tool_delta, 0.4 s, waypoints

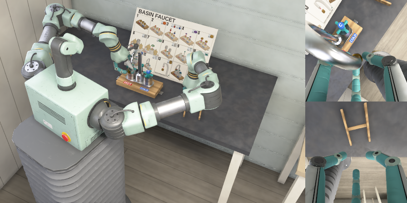R 227 1226 1252, 0 100 0, 56 0 -83, 50, tips 0 -32 146, 29 17 146, -29 17 146. L -78 1175 1402, 40 91 6, 58 -20 -79, 31, tips 0 24 147, 20 -12 147, -20 -12 146. Base. Camera 2205, 2 71 71, 100 -3 0

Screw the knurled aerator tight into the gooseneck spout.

R500500500500500500501t500500500i500500500m500500500 L501501500495498513485t500492498i491506496m508505497 B500500500
